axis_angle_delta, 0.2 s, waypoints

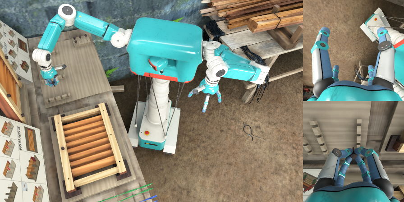R 338 -613 147, 0 0 -100, 97 -24 0, 11, tips 0 -12 123, 12 0 123, 0 12 123, -12 0 123. L 413 238 343, 0 0 -100, 0 -100 0, 126, tips 0 73 123, 73 0 123, 0 -73 123, -73 0 123. Base. Camera 1143 48 1253, -58 -5 -81, -17 98 6

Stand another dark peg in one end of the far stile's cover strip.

right position: 0.1 0.1 0.0; rotation: -0.46 -0.89 -0.03 0.1; gripper: 0.0; thumb: 0.0 0.6 -0.3; index: -1.0 0.0 -0.5; middle: 0.0 -1.0 -0.5; ring: 0.8 0.0 -0.4
left position: 0.1 0.1 0.0; rotation: -0.40 0.92 -0.08 0.1
base: 2.9 -0.3 6.7
